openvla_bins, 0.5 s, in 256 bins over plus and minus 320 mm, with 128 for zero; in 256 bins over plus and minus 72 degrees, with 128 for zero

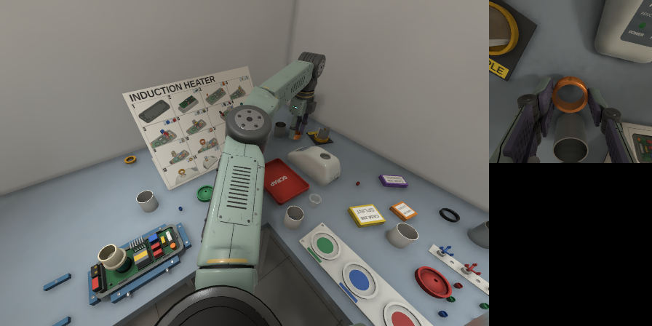R 208 -126 742, 0 73 68, -69 50 -53, 41. Base. Camera 466, 0 -73 -68

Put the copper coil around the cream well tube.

101 125 89 128 131 131 82 128 128 128
